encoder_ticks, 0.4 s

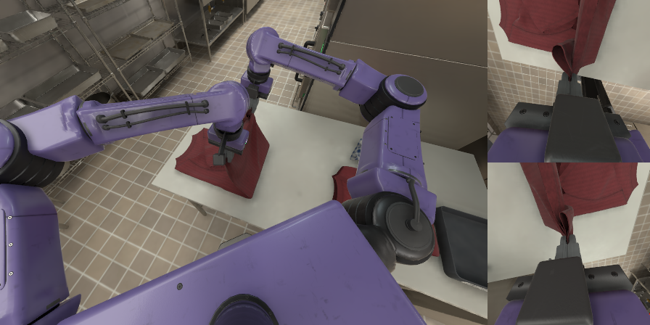R joints 99 51 89 94 -48 -110 -59, 549 -238 250, 6 7 -100, 68 73 9, 4. L joints 109 4 84 97 -42 -105 82, 380 -83 249, 6 6 -100, -68 -73 -9, 4. Torso joints 827. Base. Head -22 60. Camera 112 -26 677, 46 -19 -87, -38 -93 0
3169,2633,3063,3115,1501,794,1379,4,3292,2095,3004,3156,1575,849,2976,4,827,0,0,2048,1797,2730

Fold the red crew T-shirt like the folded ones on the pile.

3151,2444,3054,2914,1512,746,1390,2,3226,2219,3014,3164,1543,853,2869,1,828,0,0,2048,1798,2730
